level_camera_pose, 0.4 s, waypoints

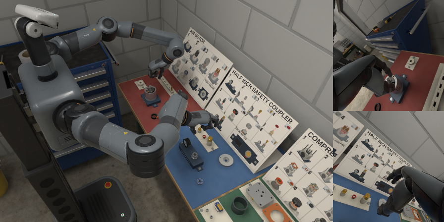R 163 863 751, 32 94 10, 91 -34 24, 78, tips 17 -1 123, 28 94 125, 6 94 125, -13 40 67. L -60 894 1143, -3 100 1, 100 3 -2, 9, tips 17 -28 124, 25 -64 125, 6 -44 75, -13 -40 67. Base. Camera 1861, 0 71 70, 100 0 0
R541716438532594510591466524078t500500500i500500500m500500500r500500500 L485724536497600501600503498009t500500500i500500500m500500500r500500500 B500500500

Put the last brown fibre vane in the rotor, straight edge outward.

L493726539503600504568501427009i501500500r500500499
